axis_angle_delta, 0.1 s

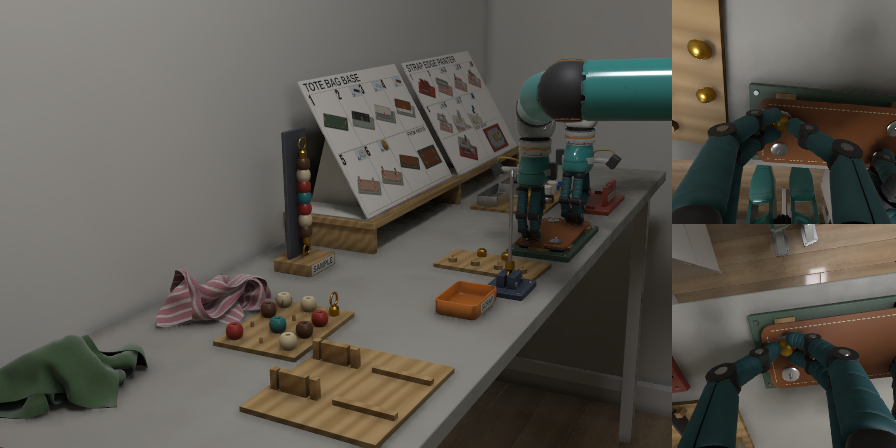R 386 -184 43, -1 1 -100, 25 97 0, 6, tips 0 -12 144, 12 11 146, -12 11 146. L 456 -49 43, -1 0 -100, -14 -99 0, 5, tips 0 12 144, 12 -11 145, -12 -10 145. Base. Camera 273 1489 484, 34 -90 -27, -94 -35 -3

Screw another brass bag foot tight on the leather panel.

right position: 0.0 0.1 -0.1; rotation: 0.00 0.00 -1.00 28.5; gripper: 0.0; thumb: 0.0 1.5 -0.7; index: 0.0 -1.2 -0.5; middle: 0.0 -1.2 -0.5
left position: 0.0 0.0 -0.2; rotation: 0.00 -0.02 -1.00 29.0; gripper: 0.0; thumb: 0.0 -1.8 -0.9; index: 0.0 1.4 -0.7; middle: 0.0 1.2 -0.6
base: 0.0 0.0 0.0
